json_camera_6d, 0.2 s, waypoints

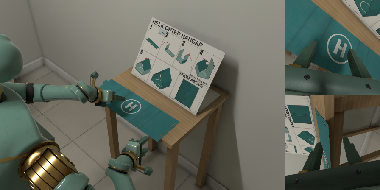R 11 199 1252, 46 -28 84, -6 93 35, 44. L -118 16 1386, 56 13 82, 82 4 -57, 66. Base. Camera 1008, -1 -73 -68
{"right": {"position": [0.011, 0.199, 1.252], "rotation": [0.885, 0.215, -0.414, -0.063, 0.935, 0.349], "gripper": 0.044}, "left": {"position": [-0.118, 0.016, 1.386], "rotation": [0.110, -0.991, 0.079, 0.819, 0.045, -0.573], "gripper": 0.066}, "base": [0.000, 0.000, 0.000]}

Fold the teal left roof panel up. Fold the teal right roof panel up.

{"right": {"position": [0.011, 0.199, 1.252], "rotation": [0.884, 0.215, -0.415, -0.063, 0.935, 0.349], "gripper": 0.044}, "left": {"position": [-0.145, 0.020, 1.386], "rotation": [-0.142, -0.988, 0.054, 0.815, -0.148, -0.560], "gripper": 0.062}, "base": [0.000, 0.000, 0.000]}
